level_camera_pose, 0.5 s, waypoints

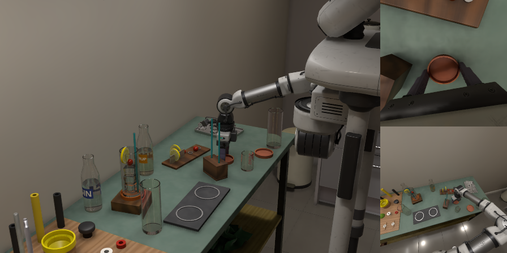R 124 836 1675, -1 100 -1, 23 1 97, 73. Base. Camera 1701, 0 39 92, 100 1 0
R531709669499600499523501597073 B500500500

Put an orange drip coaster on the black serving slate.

R524697672499600499523501597063
